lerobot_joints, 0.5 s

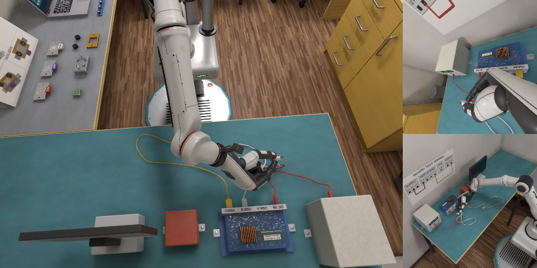R joints -6 34 89 40 68 -16, 658 299 147, -43 83 -37, 78 14 -61, 0, tips 23 56 175, 23 81 177, 9 64 88, -14 61 79, -31 59 72. Torso joints 465. Base. Camera 885 90 841, -44 -1 -90, 7 100 -4
{"j1.pos": -5.5, "j2.pos": 34.2, "j3.pos": 89.1, "j4.pos": 39.8, "j5.pos": 68.4, "j6.pos": -16.3, "grip.pos": 0, "thumb_x.pos": 22.8, "thumb_y.pos": 56.2, "thumb_z.pos": 175.3, "index_x.pos": 23.4, "index_y.pos": 80.8, "index_z.pos": 176.6, "middle_x.pos": 9.0, "middle_y.pos": 64.0, "middle_z.pos": 88.4, "ring_x.pos": -14.0, "ring_y.pos": 61.0, "ring_z.pos": 79.4, "little_x.pos": -31.2, "little_y.pos": 59.4, "little_z.pos": 72.1, "t1.pos": 465.2, "forward.pos": 0.0, "left.pos": 0.0, "turn_left.pos": 0.0}

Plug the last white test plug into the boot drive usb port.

{"j1.pos": 1.5, "j2.pos": 31.3, "j3.pos": 94.0, "j4.pos": 37.9, "j5.pos": 71.5, "j6.pos": -1.5, "grip.pos": 0, "thumb_x.pos": 24.0, "thumb_y.pos": 71.9, "thumb_z.pos": 169.9, "index_x.pos": 25.1, "index_y.pos": 64.7, "index_z.pos": 170.6, "middle_x.pos": 8.7, "middle_y.pos": 64.1, "middle_z.pos": 89.3, "ring_x.pos": -14.2, "ring_y.pos": 60.6, "ring_z.pos": 79.3, "little_x.pos": -31.2, "little_y.pos": 60.0, "little_z.pos": 71.8, "t1.pos": 465.2, "forward.pos": 0.2, "left.pos": 0.0, "turn_left.pos": 0.0}
